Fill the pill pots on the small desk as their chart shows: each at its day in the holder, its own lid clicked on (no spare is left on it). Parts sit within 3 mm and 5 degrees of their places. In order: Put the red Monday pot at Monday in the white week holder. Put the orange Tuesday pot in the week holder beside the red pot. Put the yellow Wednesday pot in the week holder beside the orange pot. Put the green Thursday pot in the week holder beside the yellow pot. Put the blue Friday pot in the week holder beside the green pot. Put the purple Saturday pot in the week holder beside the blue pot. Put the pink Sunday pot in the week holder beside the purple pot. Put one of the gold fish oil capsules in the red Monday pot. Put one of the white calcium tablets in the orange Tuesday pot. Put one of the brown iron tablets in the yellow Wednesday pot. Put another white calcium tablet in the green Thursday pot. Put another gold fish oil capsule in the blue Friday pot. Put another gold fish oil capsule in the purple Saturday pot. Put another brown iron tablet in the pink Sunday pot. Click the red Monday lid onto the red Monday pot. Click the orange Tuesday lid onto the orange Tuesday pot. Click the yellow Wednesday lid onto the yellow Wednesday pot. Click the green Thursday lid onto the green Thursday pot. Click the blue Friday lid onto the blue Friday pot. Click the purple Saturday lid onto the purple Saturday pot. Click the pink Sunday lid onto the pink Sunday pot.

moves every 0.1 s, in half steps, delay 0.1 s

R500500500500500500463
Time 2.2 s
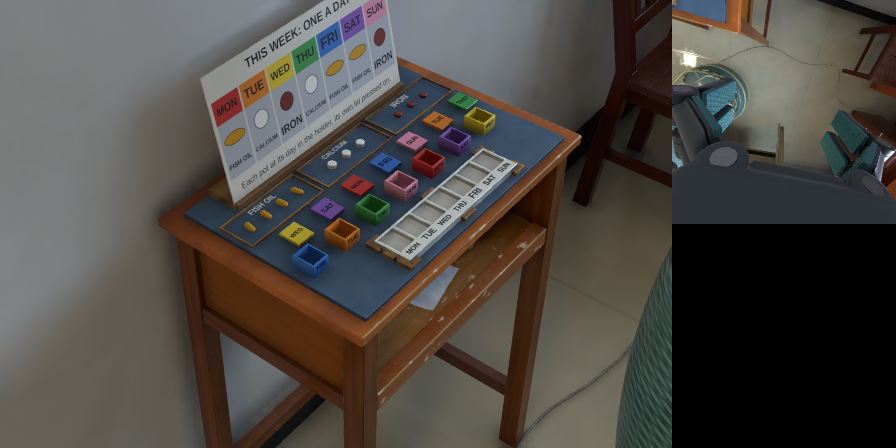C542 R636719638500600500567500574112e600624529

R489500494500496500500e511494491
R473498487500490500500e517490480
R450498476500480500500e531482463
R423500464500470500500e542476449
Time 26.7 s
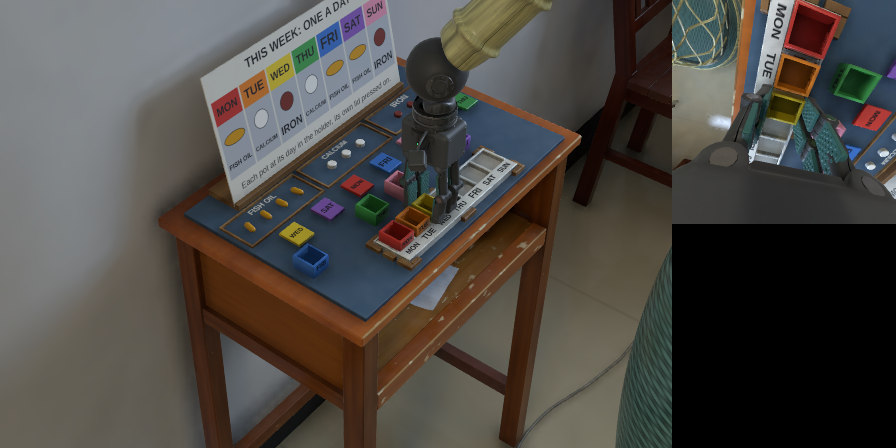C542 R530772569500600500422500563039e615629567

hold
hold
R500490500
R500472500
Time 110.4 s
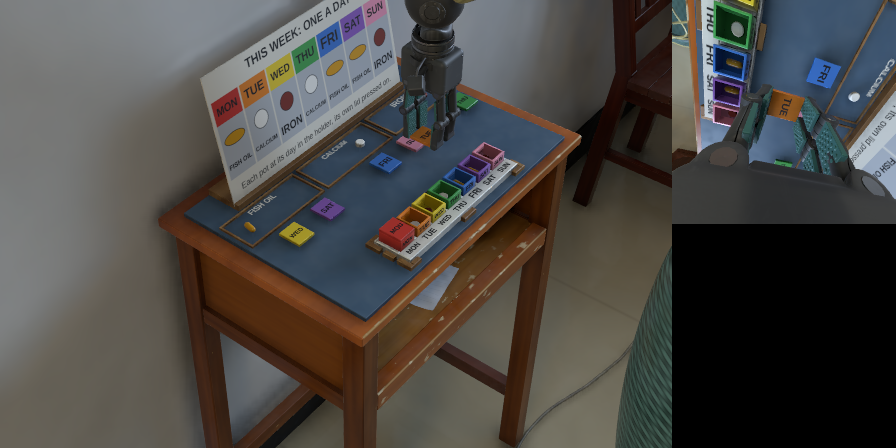C542 R530764597500600500422500563039e624633579

R475498400
R475498400
R475500403
R477500410
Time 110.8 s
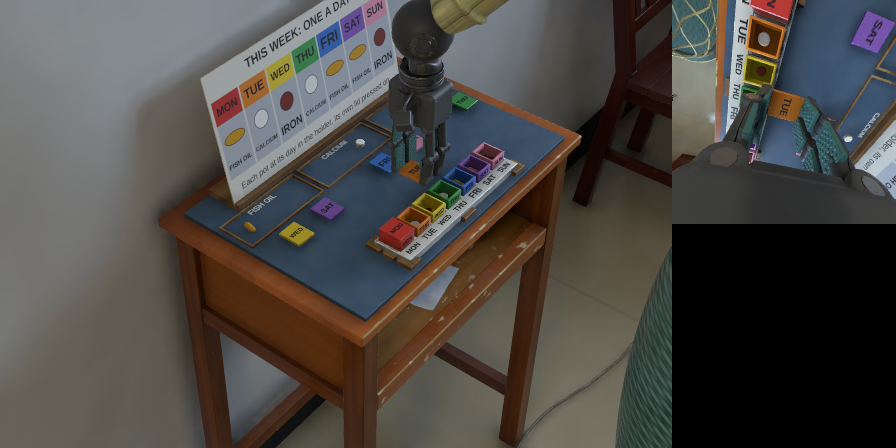C542 R525763578500600500422500563039e618630570

R480500418
R484504434
R486506452
R490506470
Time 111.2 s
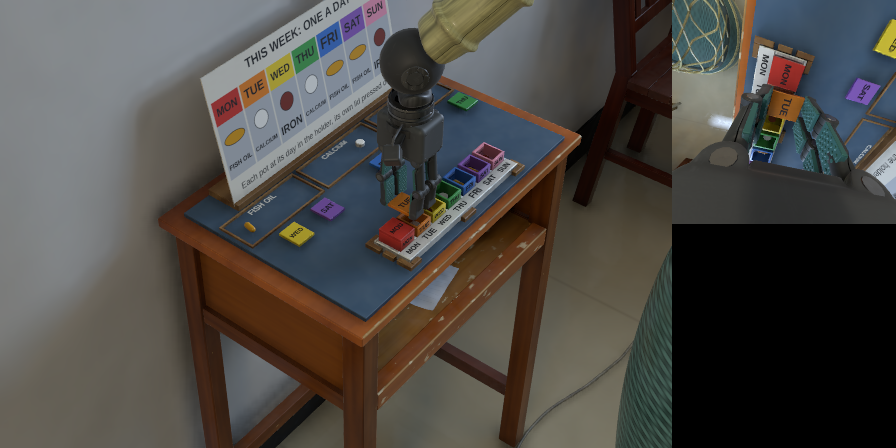C542 R520764559500600500422500563039e611628560

R497502486
R500500494
R499500499
hold
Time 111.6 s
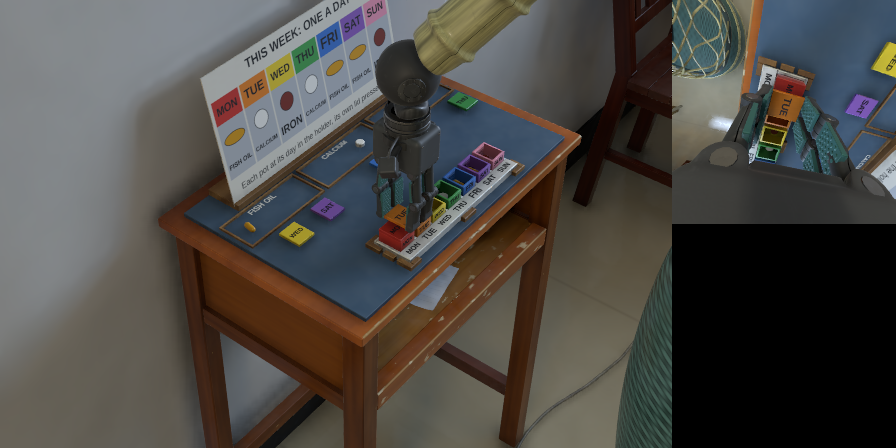C542 R519765556500600500422500563039e610628559

hold
hold
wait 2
R511502511
R520504523
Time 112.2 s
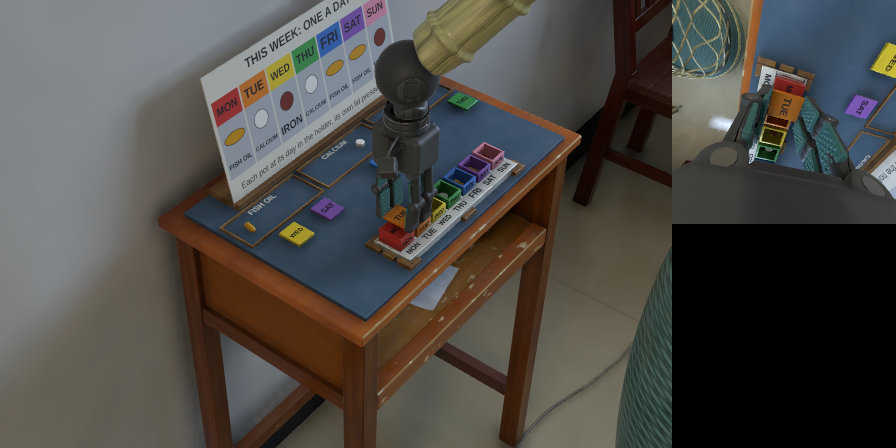C542 R520765557500600500422500563039e610628559

R523506525500502500500
R519508521
R511510511
R504512504
